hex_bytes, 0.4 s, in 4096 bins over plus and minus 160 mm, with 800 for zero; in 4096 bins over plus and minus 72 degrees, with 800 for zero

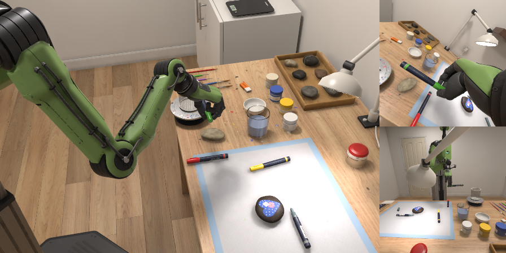R 19 794 959, 3 100 2, 97 -3 23, 11, tips 15 34 125, 24 60 125, 7 60 126, -10 43 55. Camera 980, -3 66 75, 100 5 0

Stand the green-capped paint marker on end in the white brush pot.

B1D8C760B68572F4C9FFF800800800800800800800800800800800800
